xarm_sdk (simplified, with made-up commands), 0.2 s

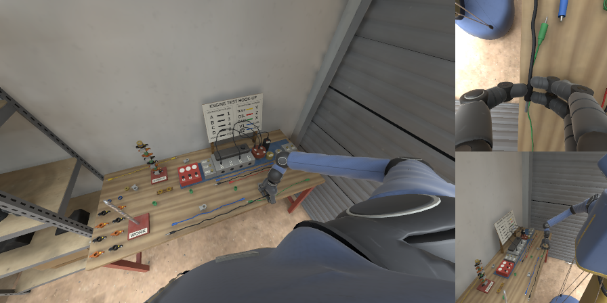R 466 -421 46, 0 1 -100, 100 2 0, 4, tips 0 -18 158, 15 8 161, -15 10 161. Base. Camera 129 -35 1011, 62 -21 -75, -33 -94 0
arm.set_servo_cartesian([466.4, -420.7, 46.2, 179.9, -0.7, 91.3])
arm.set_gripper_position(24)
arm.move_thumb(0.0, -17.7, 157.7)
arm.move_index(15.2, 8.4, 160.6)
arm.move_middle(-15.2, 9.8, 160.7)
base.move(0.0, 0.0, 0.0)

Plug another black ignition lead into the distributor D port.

arm.set_servo_cartesian([471.0, -413.8, 105.3, 179.8, -8.6, 91.3])
arm.set_gripper_position(0)
arm.move_thumb(0.0, -1.9, 148.8)
arm.move_index(15.2, -5.4, 152.0)
arm.move_middle(-15.2, -5.1, 151.9)
base.move(0.1, 0.1, 0.0)
